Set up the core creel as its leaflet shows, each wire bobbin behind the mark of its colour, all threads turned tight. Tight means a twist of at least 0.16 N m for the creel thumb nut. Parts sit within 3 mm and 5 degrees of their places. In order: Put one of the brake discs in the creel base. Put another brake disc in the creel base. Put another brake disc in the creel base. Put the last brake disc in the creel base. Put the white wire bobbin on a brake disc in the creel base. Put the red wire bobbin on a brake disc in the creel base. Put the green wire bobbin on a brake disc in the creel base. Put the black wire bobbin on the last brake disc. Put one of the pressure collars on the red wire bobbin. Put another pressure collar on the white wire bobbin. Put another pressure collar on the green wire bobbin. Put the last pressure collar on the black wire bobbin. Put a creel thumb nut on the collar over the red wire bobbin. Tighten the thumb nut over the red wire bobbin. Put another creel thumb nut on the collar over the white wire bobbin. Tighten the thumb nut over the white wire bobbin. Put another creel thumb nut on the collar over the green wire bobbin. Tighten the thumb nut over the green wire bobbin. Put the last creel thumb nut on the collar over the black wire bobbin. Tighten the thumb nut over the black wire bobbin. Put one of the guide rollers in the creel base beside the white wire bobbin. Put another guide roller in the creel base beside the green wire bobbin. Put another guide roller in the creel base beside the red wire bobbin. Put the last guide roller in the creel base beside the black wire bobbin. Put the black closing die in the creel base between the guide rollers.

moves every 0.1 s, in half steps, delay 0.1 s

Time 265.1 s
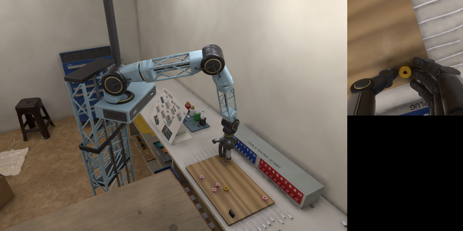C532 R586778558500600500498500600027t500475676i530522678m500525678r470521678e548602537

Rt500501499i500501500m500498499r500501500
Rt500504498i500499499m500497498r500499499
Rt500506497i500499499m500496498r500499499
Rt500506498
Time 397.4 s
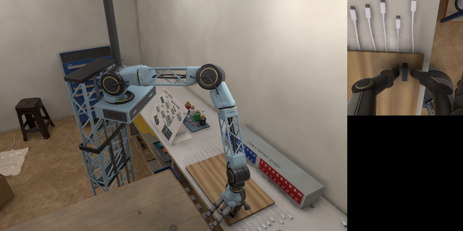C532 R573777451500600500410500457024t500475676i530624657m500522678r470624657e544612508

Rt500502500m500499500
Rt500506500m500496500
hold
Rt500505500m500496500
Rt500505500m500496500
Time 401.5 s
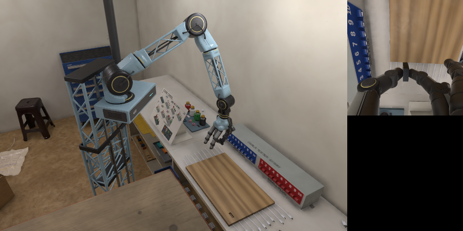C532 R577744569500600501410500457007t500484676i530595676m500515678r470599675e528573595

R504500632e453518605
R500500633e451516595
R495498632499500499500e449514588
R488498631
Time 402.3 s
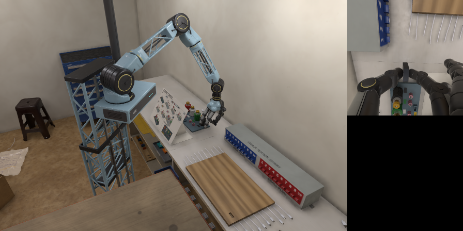C532 R572743625500600500410500457007t500484676i530595676m500515678r470599675e505580632

R459500624
R455498623
R449498621
R444500621
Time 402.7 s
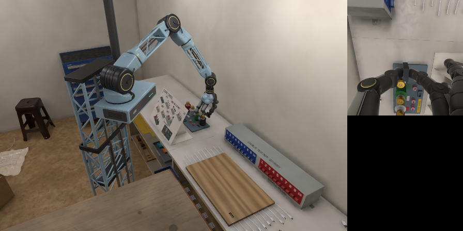C532 R562743651500600500410500457007t500484676i530595676m500515678r470599675e491584645

R442500620
R438502616e425524551
R433506609
R422516591
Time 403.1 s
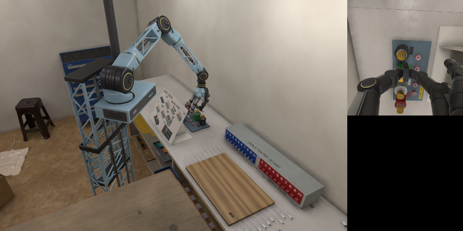C532 R549744676500600500410500457007t500484676i530595676m500515678r470599675e475588656

R415522569
R410534535
R410544508
R425560495
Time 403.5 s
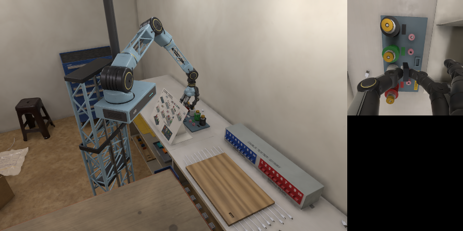C532 R531751685500600501410500457007t500484676i530595676m500515678r470599675e465590661

R444572493
R471574496
R490566499
R499546499
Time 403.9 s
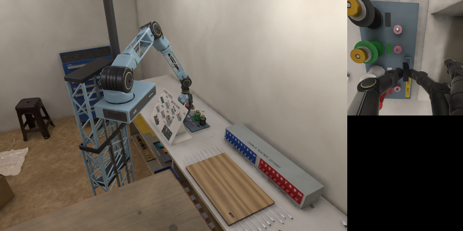C532 R523766685500600500410500457007t500484676i530595676m500515678r470599675e465599663

R500528497
hold
R499502499
hold
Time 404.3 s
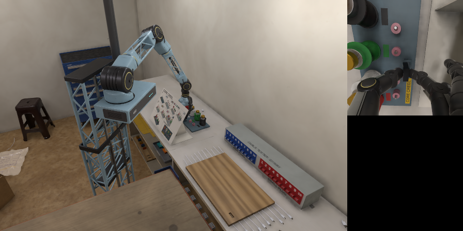C532 R523770684500600501410500457007t500484676i530595676m500515678r470599675e467602663

hold
R496502499
R492504501500498500500
R489504501
R490504499
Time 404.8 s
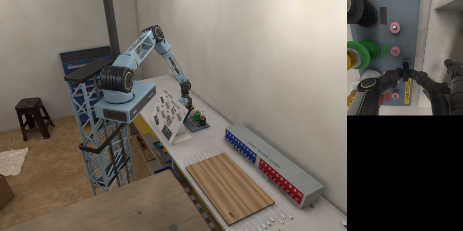C532 R522771684500600501410500456007t500484676i530595676m500515678r470599675e466602663

hold
hold
R499498499
hold
hold
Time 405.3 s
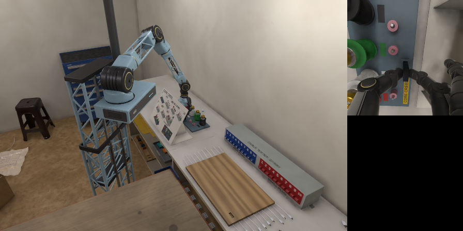C532 R521771684500600501410500456007t500484676i530595676m500515678r470599675e466602664

hold
R500498500493500496500
R501498501485500492500e425536530
R499498501483500493500
R499498501488500495500e445534520
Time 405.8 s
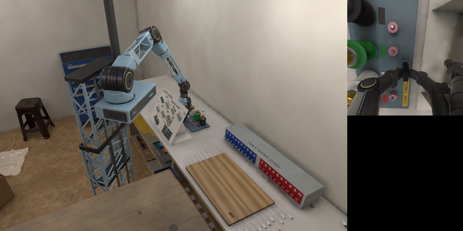C532 R521771684503600494410500456007t500484676i530595676m500515678r470599675e456608668

hold
R503498500
hold
Rm500490496
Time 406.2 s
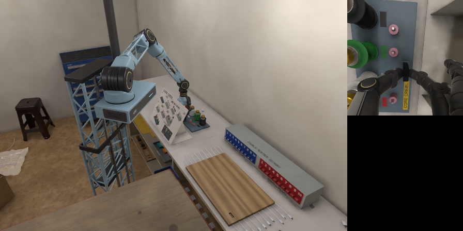C532 R521771684504599491410500456007t500484676i530595676m500515678r470599675e453610669

hold
hold
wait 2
R501498493
R505496486499500499500
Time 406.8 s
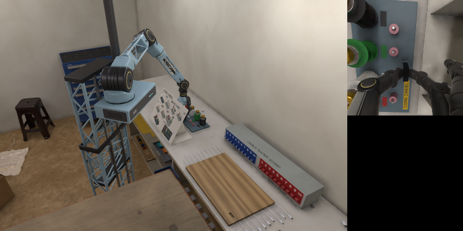C532 R521771684504599491410500456007t500484676i530595676m500515678r470599675e453610669

R507494480497498497500
R505494486497498497500
hold
hold
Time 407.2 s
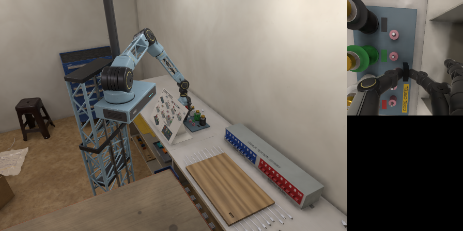C532 R522770681506599489411501455007t500484676i530595676m500515678r470599675e452609669

hold
hold
R505500491509502505500
R509502484519502512500
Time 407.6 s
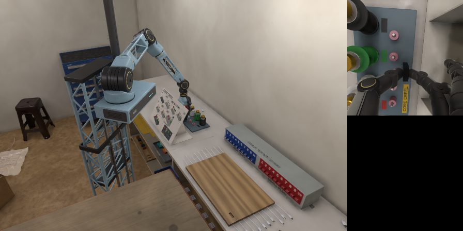C532 R522771681505599491410500456007t500484676i530595676m500515678r470599675e455608668

R514500481529502515500e629446448
R514498481534502516500e630456441
R510498482531502514500e622466437
R510500482525502511500e607476440
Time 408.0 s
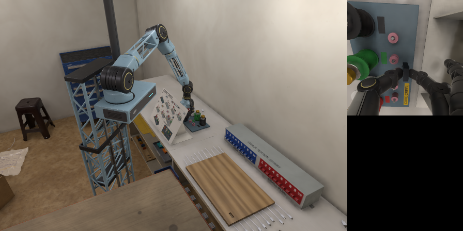C532 R525771677495599511410500457007t500484676i530595676m500515678r470599675e479599657

R509498490515500508500e568486459
Re530496481
hold
R499498499501500501500
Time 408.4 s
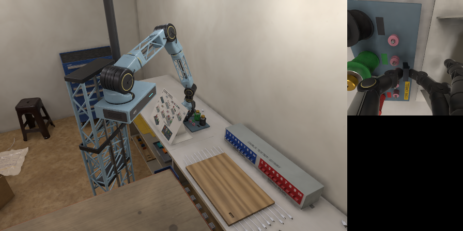C532 R526771676492598518410500457007t500484676i530595676m500515678r470599675e488597652

hold
hold
R501496493506502502500
R505492486512502505500
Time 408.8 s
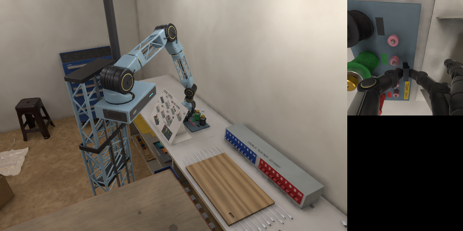C532 R526771676491598520409500457007t500484676i530595676m500515678r470599675e491596650

R511490478515502508500
R510490482513502506500
R504492490507502504500
hold
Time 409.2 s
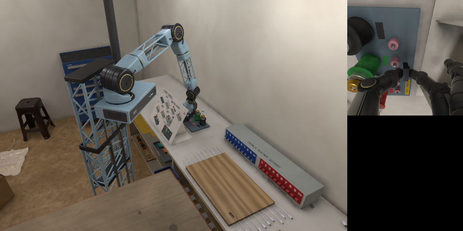C532 R528769673488595527409500459007t500484676i530595676m500515678r470599675e501594642

R500498500
hold
hold
R500502503493498496500t500504499
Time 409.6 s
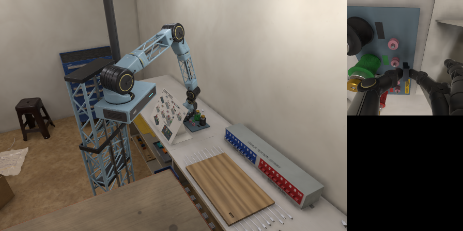C532 R528769673487595527409500459007t500484676i530595676m500515678r470599675e501594642

R499506507484498494500
R498508511481498491500
R498508511484498491500
R500504506490498494500
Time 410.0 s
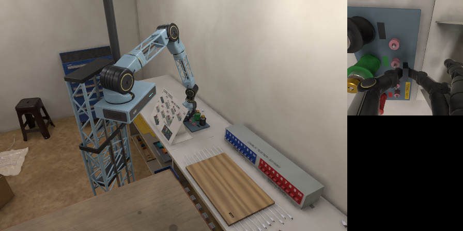C532 R528771675492598517410500457008t500484676i530595676m500514678r470599675e489597651

hold
R501498501499500499500
hold
hold
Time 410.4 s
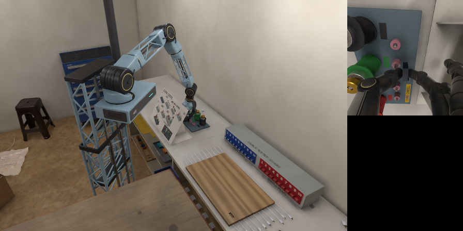C532 R528771675493599515410500457008t500484676i530595676m500514678r470599675e487598653

R496496504499500499500
R491494510494500498500
R483494522490500496500
R478498528485500492500
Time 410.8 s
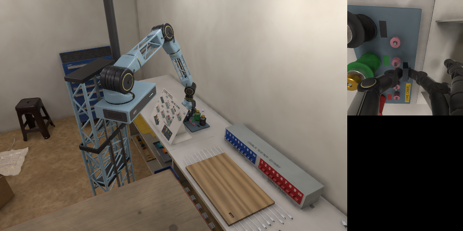C532 R526770677494599511410500457008t500484676i530595676m500514678r470599675e480598657

R475502531484500491500
R478504531484498491500
R483502525487498494500
R488504516493500496500
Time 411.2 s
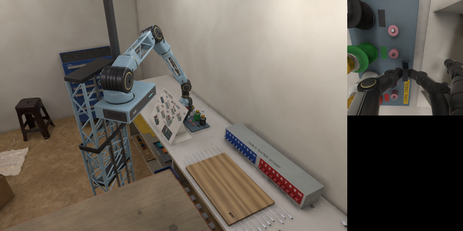C532 R522771683499600500410500456008t500484676i530595676m500514678r470599675e462605665

hold
hold
hold
R497500500
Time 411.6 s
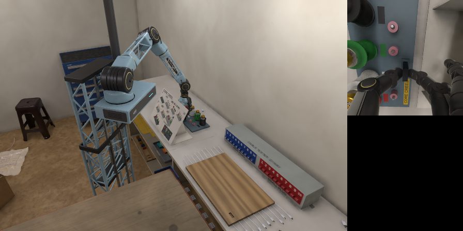C532 R521771684500600500410500457008t500484676i530595676m500514678r470599675e460606666

hold
hold
R500500500
R500504500
R499508499t500506498m500492497
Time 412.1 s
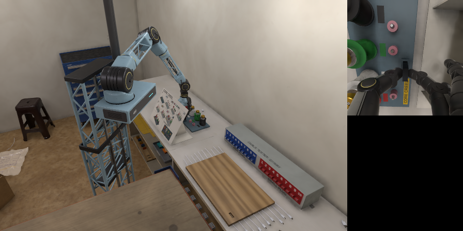C532 R521771684500600500410500457008t500484676i530595676m500514678r470599675e460606666

R499508499
R500508500
R500508500
R500508500
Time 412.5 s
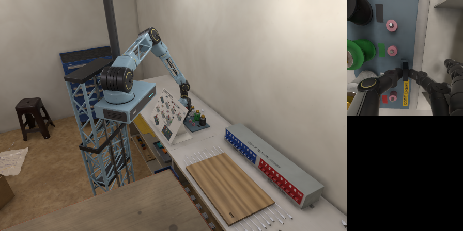C532 R521774684500600500410500457007t500484676i530595676m500515678r470599675e461608666

R500508500
R499508499
R499508499
R500506497
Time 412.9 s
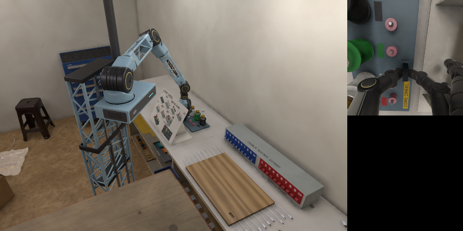C532 R521776685500600500410500457007t500484676i530595676m500515678r470599675e461609667

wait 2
Rt500504498m500494497
Rt500501499m500498499
Rt500499500m500501500
R500500500
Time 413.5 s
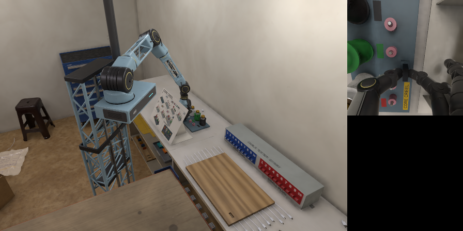C532 R521776684500600500410500457009t500483676i530595676m500515678r470599675e461610666

Rt500499500m500501500
Rt500499500m500501500
Rt500497500m500503500
Rt500492500i500510495m500506500r500508495
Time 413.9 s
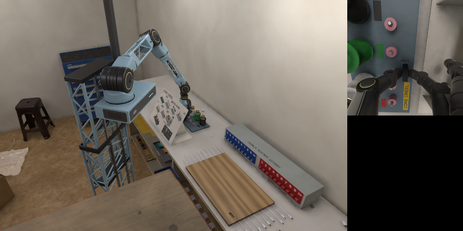C532 R521776684500600500410500457012t500481676i530595676m500517678r470599675e461610667

Rt500494499i500517491r500514491
Ri500517490r500515490
Rt500499500i500516489r500515489
Ri500513490r500512491
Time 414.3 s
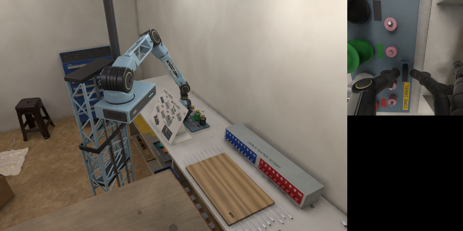C532 R521776684500600500410500457023t500476676i530614666m500522678r470615665e461610667

Ri500510492r500509493
Ri500506495
hold
Rt500499500m500501500
R499490499i500501499r500500499
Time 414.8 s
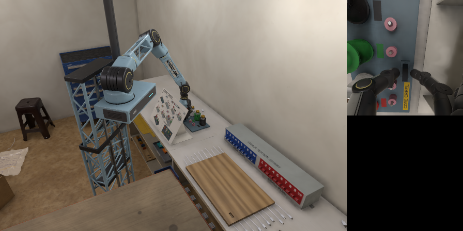C532 R521776684500600500410500457023t500475676i530624658m500522678r470624657e461610667

R499480499
R500468500r500501499
R501460501e484472500
R503444503e480464498
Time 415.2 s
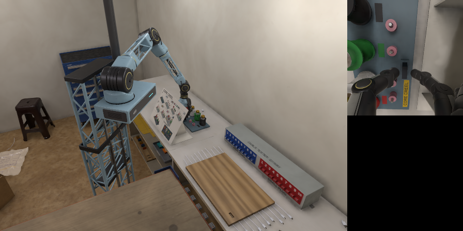C532 R521771684500600500410500457025t500475676i530624657m500523678r470625657e460605666

R507432504
R525426511
R541430520t500498500m500502500
R555438525t500496500m500504500
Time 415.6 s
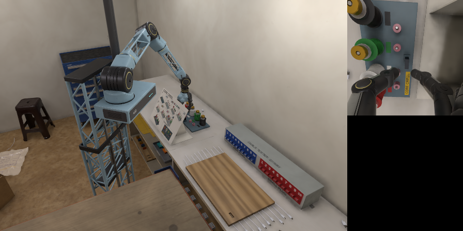C532 R524757686500600500410500457025t500475676i530625657m500523678r470625657e457596665

R561444530t500498500m500502500
R558442528t500496500m500504500
R551436524t500498500m500501500
R534430516t500495500m500505500
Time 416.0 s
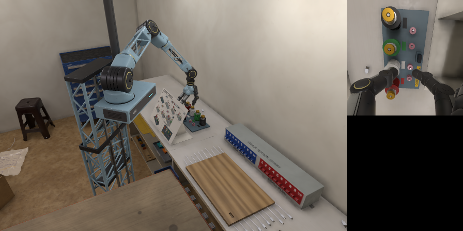C532 R536745692500600499410500457033t500471676i530625657m500527678r470625657e460593663

R519430509t500499500m500501500e490470494
R506446505t500496500m500504500
R501466501t500494500m500506500
R500486500m500506500
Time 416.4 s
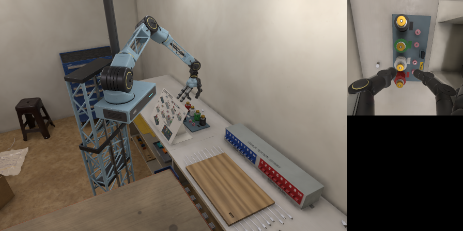C532 R540732694500600500410500457039t500468676i530625657m500530678r470625657e458588662

hold
hold
hold
hold
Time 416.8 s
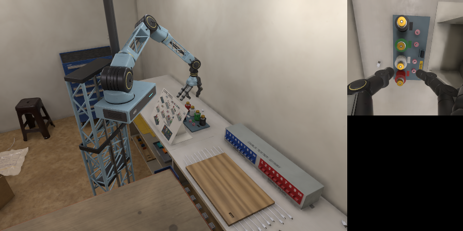C532 R540731694500600500410500457049t500463676i530625657m500535678r470625657e458587662

hold
hold
hold
hold
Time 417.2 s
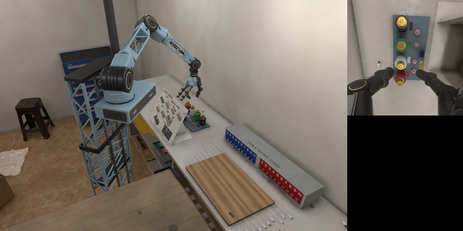C532 R540731694500600499410500457049t500463676i530625657m500535678r470625657e458587662

hold
hold
hold
hold
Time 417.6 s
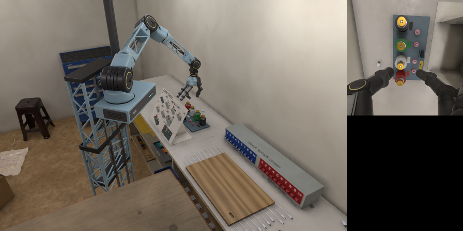C532 R540731694500600499410500457049t500463676i530625657m500535678r470625657e458587662

done
